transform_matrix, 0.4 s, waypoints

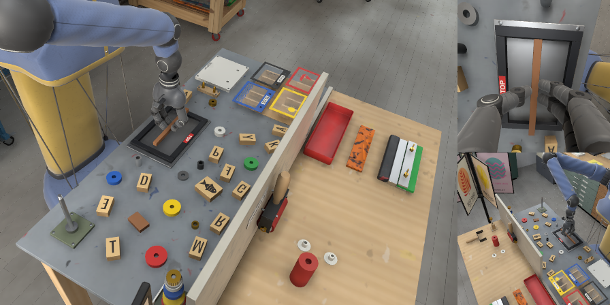R 564 -37 52, -1 3 -100, -99 -12 0, 9, tips 0 -15 177, 15 17 178, -15 17 178. Base. Camera 1172 -743 938, -32 60 -73, 82 56 11
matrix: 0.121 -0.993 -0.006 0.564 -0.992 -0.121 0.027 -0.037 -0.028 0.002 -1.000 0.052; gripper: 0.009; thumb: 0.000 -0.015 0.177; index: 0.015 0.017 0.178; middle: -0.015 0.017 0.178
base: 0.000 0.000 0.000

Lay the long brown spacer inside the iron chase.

matrix: 0.122 -0.993 -0.005 0.566 -0.992 -0.122 0.027 -0.040 -0.027 0.002 -1.000 0.046; gripper: 0.000; thumb: 0.000 -0.007 0.174; index: 0.015 0.011 0.176; middle: -0.015 0.011 0.176
